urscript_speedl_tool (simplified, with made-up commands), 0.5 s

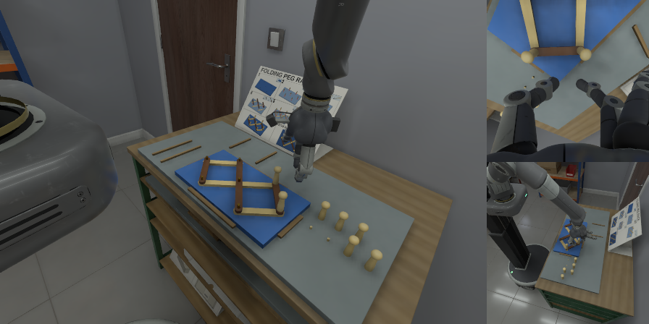R 172 353 512, 2 100 8, 8 -8 99, 31, tips 0 -28 176, 30 123 158, 0 26 178, -30 124 158. Base. Camera 493, 4 56 83, 100 -6 0

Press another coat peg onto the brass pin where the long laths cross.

speedl(in_tool([-0.136, -0.103, 0.036, 0.01, 0.01, 0.00]), a=5)
rq_move(203)
set_thumb([0.000, 0.000, 0.000])
set_index([0.000, 0.000, 0.000])
set_middle([0.000, 0.000, 0.000])
set_ring([0.000, 0.002, -0.002])
set_base([0.000, 0.000, 0.000])
